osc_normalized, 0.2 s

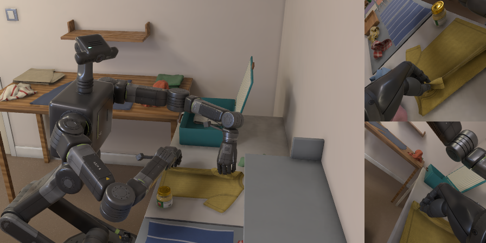R 365 41 41, 1 40 -92, 0 92 40, 0, tips 15 41 125, 22 52 126, 3 48 126, -13 47 122, -27 49 109. L 596 15 50, 0 28 -96, 13 95 28, 0, tips 16 -41 125, 22 -54 126, 3 -48 126, -12 -47 122, -27 -49 109. Base. Camera 636 -1375 951, -13 89 -44, 99 15 0

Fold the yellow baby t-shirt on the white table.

[-0.003, -0.028, -0.041, 0.008, 0.013, 0.001, 1.00, 0.000, 0.000, 0.000, 0.000, 0.000, 0.000, 0.000, 0.000, 0.000, 0.000, 0.000, 0.000, 0.000, 0.000, 0.000, 0.000, -0.040, -0.067, 0.024, 0.014, -0.049, 0.99, 0.000, 0.000, 0.000, 0.000, 0.000, 0.000, 0.000, 0.000, 0.000, 0.000, 0.000, 0.000, 0.000, 0.000, 0.000, 0.000, 0.000, 0.000]
